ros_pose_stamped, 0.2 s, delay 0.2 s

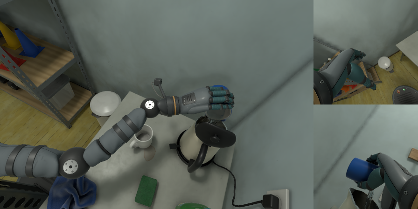R 530 -722 295, 46 -73 -51, 25 -44 86, 70, tips 15 6 124, 20 91 125, 4 92 125, -12 92 121, -27 92 108. L 318 -64 502, 0 0 -100, -100 0 0, 96, tips 15 12 123, 21 -106 124, 4 -106 125, -13 -107 122, -28 -104 102. Camera 174 -644 707, 51 19 -84, 44 -89 7
right_pose: {position: {x: 0.5301, y: -0.7216, z: 0.2952}, orientation: {x: 0.837, y: 0.230, z: 0.143, w: 0.476}}
right_gripper: {position: 0.0699}
right_thumb: {thumb_x: 0.0153, thumb_y: 0.0064, thumb_z: 0.1245}
right_index: {index_x: 0.0205, index_y: 0.0908, index_z: 0.1254}
right_middle: {middle_x: 0.0035, middle_y: 0.0917, middle_z: 0.1252}
right_ring: {ring_x: -0.0121, ring_y: 0.0915, ring_z: 0.1215}
right_little: {little_x: -0.0274, little_y: 0.0922, little_z: 0.1081}
left_pose: {position: {x: 0.3177, y: -0.0640, z: 0.5017}, orientation: {x: -0.707, y: 0.708, z: 0.002, w: 0.000}}
left_gripper: {position: 0.0960}
left_thumb: {thumb_x: 0.0150, thumb_y: 0.0120, thumb_z: 0.1231}
left_index: {index_x: 0.0211, index_y: -0.1056, index_z: 0.1242}
left_middle: {middle_x: 0.0040, middle_y: -0.1062, middle_z: 0.1253}
left_ring: {ring_x: -0.0125, ring_y: -0.1069, ring_z: 0.1215}
left_little: {little_x: -0.0282, little_y: -0.1044, little_z: 0.1022}

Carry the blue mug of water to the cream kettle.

right_pose: {position: {x: 0.5226, y: -0.7273, z: 0.3109}, orientation: {x: 0.831, y: 0.128, z: 0.230, w: 0.490}}
right_gripper: {position: 0.0550}
right_thumb: {thumb_x: 0.0172, thumb_y: 0.0535, thumb_z: 0.1125}
right_index: {index_x: 0.0199, index_y: 0.0651, index_z: 0.1234}
right_middle: {middle_x: 0.0045, middle_y: 0.0767, middle_z: 0.1242}
right_ring: {ring_x: -0.0121, ring_y: 0.0835, ring_z: 0.1225}
right_little: {little_x: -0.0274, little_y: 0.0942, little_z: 0.1071}
left_pose: {position: {x: 0.3179, y: -0.0638, z: 0.5016}, orientation: {x: -0.707, y: 0.708, z: 0.001, w: 0.000}}
